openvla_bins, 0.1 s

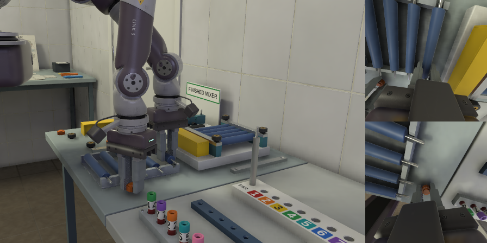R -107 134 719, -3 97 26, 88 15 -46, 22. L -42 84 861, -3 97 25, 85 -11 51, 21. Base. Camera 339, 3 -97 -25

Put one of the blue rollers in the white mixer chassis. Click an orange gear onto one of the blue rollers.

126 116 130 133 132 131 1 127 118 127 129 129 126 1 128 128 128
